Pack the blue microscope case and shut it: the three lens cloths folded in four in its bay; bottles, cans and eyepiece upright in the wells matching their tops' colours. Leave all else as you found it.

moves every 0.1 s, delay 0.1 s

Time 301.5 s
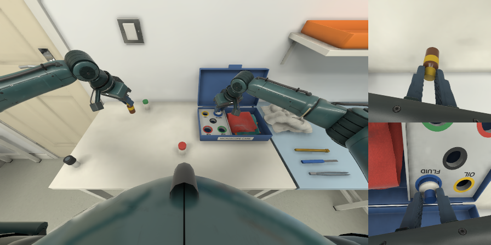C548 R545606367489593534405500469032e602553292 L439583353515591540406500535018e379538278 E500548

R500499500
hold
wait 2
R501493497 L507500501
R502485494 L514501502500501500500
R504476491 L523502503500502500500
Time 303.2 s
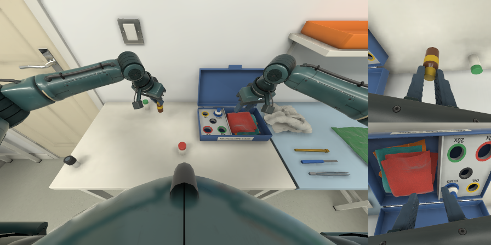C548 R565587345495596527401500483040e620544275 L474586358517591538409500541018e402540299 E500548

R524493475496505499500 L532502504500502500500
R523494474496505500500 L532502505500502500500
R523495473496505500504 L532502505500502499500e526497512
R523495473495505499500e513490474 L532502504500502499500e526497511
R522495474496505499503 L531502505501502500500
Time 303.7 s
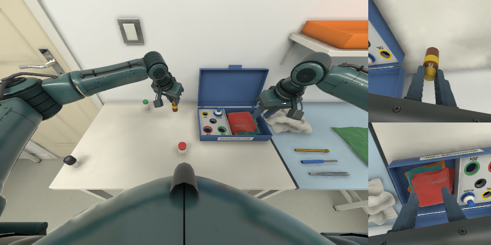C548 R579583330499598519400500493044e628540262 L493587361519591537411500545018e416539306 E500548

R520496476496505500500 L532502505501502500500
R517497478496504500500 L532503504500502500500
R513497484497503500500 L532502504500502500500
R509498489 L531502505500502500500
R505499495499501500500 L532502505500502500500
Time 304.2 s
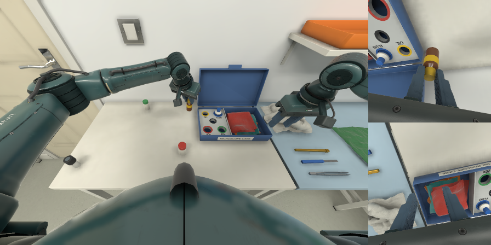C548 R587582320500599515400500500044e632537252 L509588363520591537412500548018e432541310 E500548

L532504504500502500500
L530507504
L528511504
L524513503
L518514502
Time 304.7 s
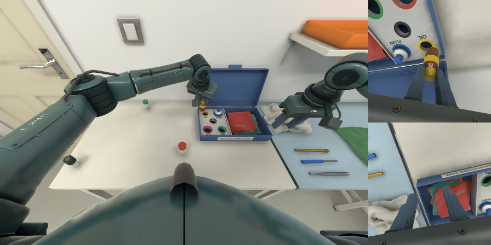C548 R588582319500599514400500501044e632537251 L525592366521591536413500550018e449543310 E500548

L509513501e511503499
L503511500
hold
L500502500
L500500500
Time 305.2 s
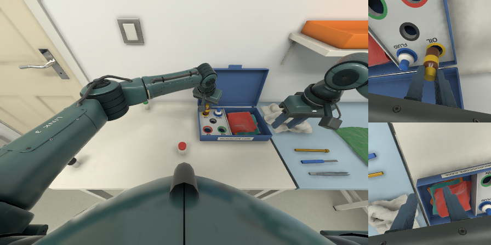C548 R588582319500599514400500500044e632537251 L528598366521591536413500550018e452545309 E500548

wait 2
L498500501
L497500502
L497501502
L498502501
L498502501
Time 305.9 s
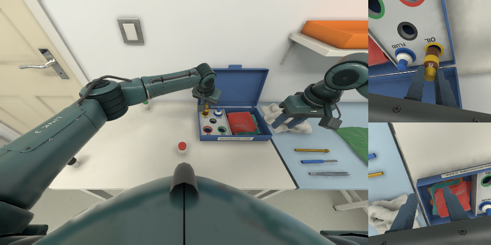C548 R588582319500599514400500500044e632537251 L527598367521591536413500550018e451545309 E500548

L499502500
hold
hold
hold
L500501501
L500503501
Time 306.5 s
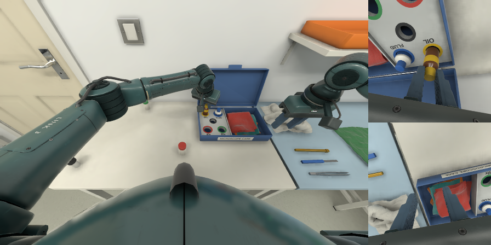C548 R588582319500599514400500500044e632537251 L527599367521591537413500550018e451545309 E500548

L500503500
L500504500
hold
L500502500
hold
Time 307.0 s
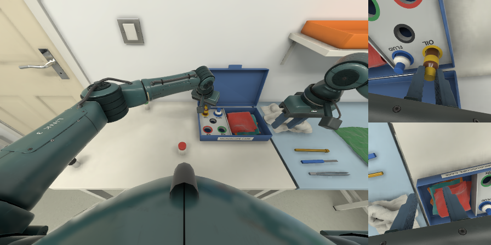C548 R588582319500599514400500500044e632537251 L527600367521591536413500550018e451546309 E500548

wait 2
L500501500
L500502500
L500504500
L500505500
L500506500
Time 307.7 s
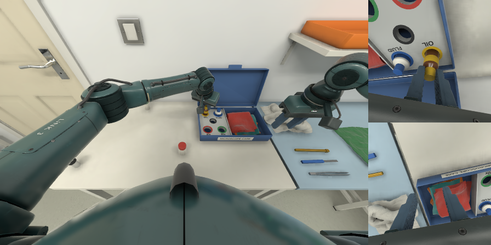C548 R588582319500599514400500500044e632537251 L527602367521591536413500550018e451547309 E500548

L500506500
L500505500
L500505500
L500505500
L500505500
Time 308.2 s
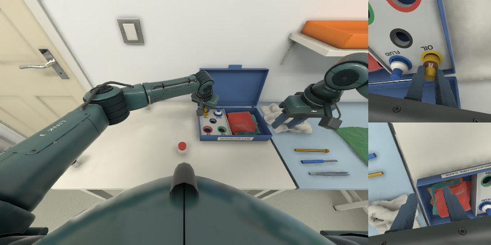C548 R588582319500599514400500500044e632537251 L527605367521591536413500550018e451549308 E500548

L501503500
L501502500
hold
hold
L500500500500500500514
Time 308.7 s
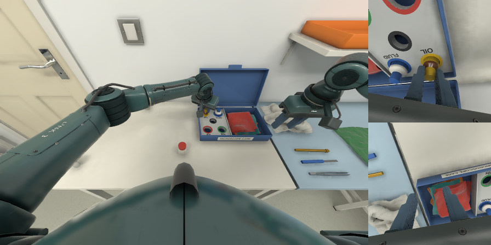C548 R588582319500599514400500500044e632537251 L527606367521591537413500550018e452549308 E500548

hold
hold
hold
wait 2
L499498499
L498492496
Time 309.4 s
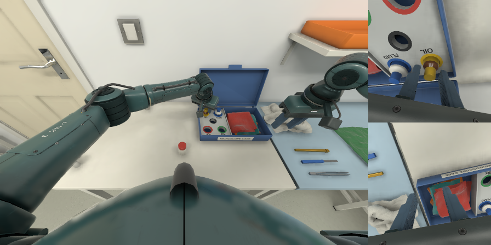C548 R588582319500599514400500500044e632537251 L527606367521591536413500550032e451549308 E500548

L496483493500500500503
L491474489
L489470486e478483503
L492479490
hold
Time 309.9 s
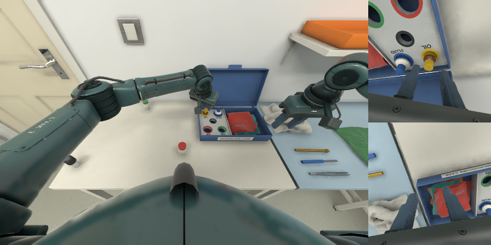C548 R588582319500599514400500500044e632537251 L523594362521591537413500550035e444543310 E500548

hold
hold
L500500500
hold
hold
L485497491
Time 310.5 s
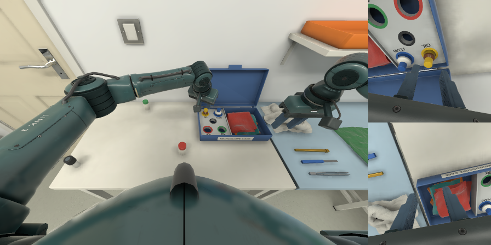C548 R588582319500599514400500500044e632537251 L523594362521591536413500550035e444543310 E500548

L469495483500501500503
L460494479
L461495478499500500504
L461496478e457496491
L460496478e459494489
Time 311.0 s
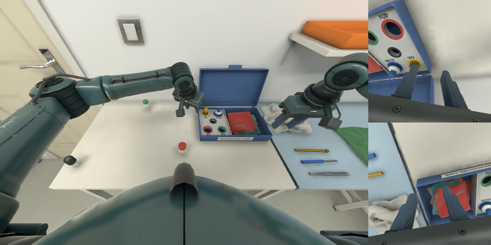C548 R588582319500599514400499500044e632537251 L504591351521591536414500550039e422542307 E500548

L460496478499500501500
L461495478499500501504
L461496479
L461496479
L461496478499500501500
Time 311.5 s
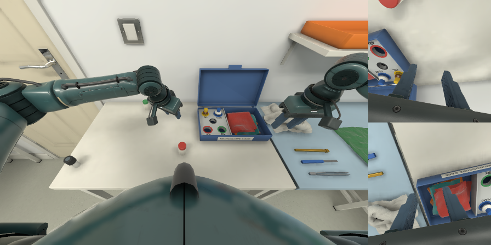C548 R588582319500599514400500500044e632537251 L484589340521591535414500550043e401541298 E500548

L461496478499500501504
L461496479e465493471
L462496479499500500500
L462496479
L461498479499500501503
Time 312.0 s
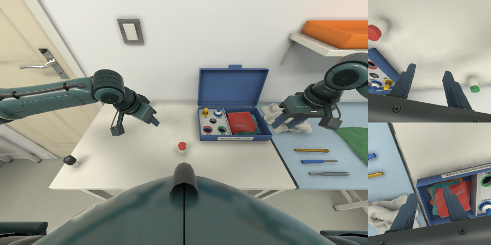C548 R588582319500599514400500500044e632537251 L461586327520592534414500550050e382538282 E500548

L461499480
L461500480
L461502480
L460503481
L460503482
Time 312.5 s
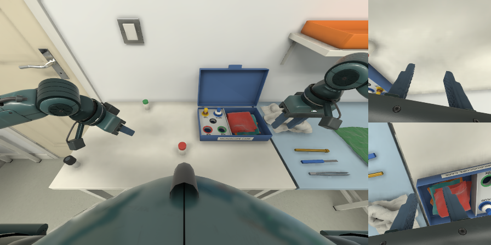C548 R588582319500599514400500500044e632537251 L439587316520592534414500550050e368537257 E500548

L461503481500500500503
L461504481
L460504481
L460504481
L460504481e504494452
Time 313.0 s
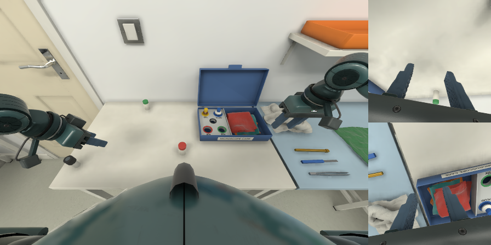C548 R588582319500599514400500500044e632537251 L418589305520592534414500551053e365532228 E500548

L460504482e507496456
L460504482499500500503e508496458
L460505483
L461507485500500501500
L464509489
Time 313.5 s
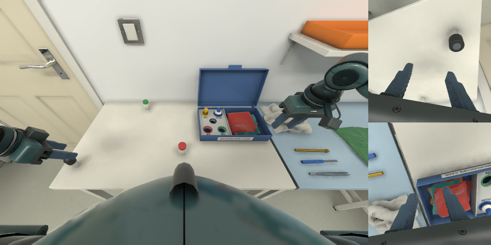C548 R588582319500599514400500500044e632537251 L399591297520592534414500551056e369530207 E500548

L468510493
L475509496
L483506498
L491503499
hold
